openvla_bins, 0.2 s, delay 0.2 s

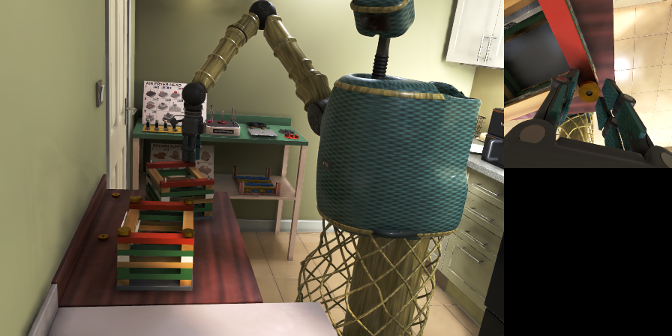R -230 -47 1684, -8 95 29, 25 -26 93, 37. Base. Camera 626, 9 -95 -29

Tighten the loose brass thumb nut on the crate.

128 128 128 135 49 104 84 128 128 128
